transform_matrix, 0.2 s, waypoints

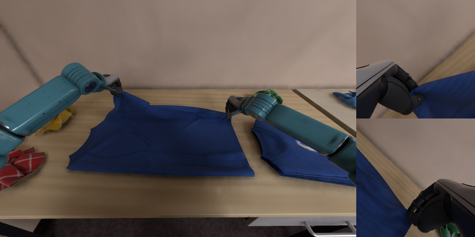R 723 -244 847, 34 0 -94, 94 0 34, 0, tips 18 43 122, 21 57 125, 4 56 125. L 747 265 934, 36 1 -93, -93 -2 -36, 0, tips 15 -43 121, 19 -57 125, 4 -56 123. Base. Head 0 40. Camera 211 0 1241, 77 0 -64, 0 -100 0
right matrix: 0.000 0.941 0.339 0.723 1.000 -0.001 0.001 -0.244 0.002 0.339 -0.941 0.847; gripper: 0.000; thumb: 0.018 0.043 0.122; index: 0.021 0.057 0.125; middle: 0.004 0.056 0.125
left matrix: 0.020 -0.934 0.357 0.747 -1.000 -0.019 0.006 0.265 0.001 -0.358 -0.934 0.934; gripper: 0.000; thumb: 0.015 -0.043 0.121; index: 0.019 -0.057 0.125; middle: 0.004 -0.056 0.123
base: 0.000 0.000 0.000
head: -0.001 0.698

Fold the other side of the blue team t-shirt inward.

right matrix: 0.000 0.941 0.339 0.716 1.000 -0.001 0.001 -0.243 0.001 0.339 -0.941 0.846; thumb: 0.018 0.061 0.113; index: 0.020 0.041 0.118; middle: 0.005 0.049 0.121
left matrix: 0.064 -0.916 0.397 0.727 -0.998 -0.057 0.030 0.266 -0.005 -0.398 -0.917 0.931; thumb: 0.018 -0.061 0.113; index: 0.020 -0.041 0.118; middle: 0.005 -0.052 0.121
